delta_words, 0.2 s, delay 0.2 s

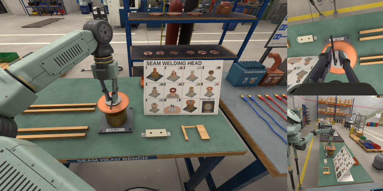R -137 340 394, 3 99 -14, -99 5 9, 20. Base. Head -4 40. Camera 539, 0 64 77, 100 0 0

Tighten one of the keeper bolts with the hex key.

R right 2 up 15 tipaway 2 tipleft 1 B500500500 E499500
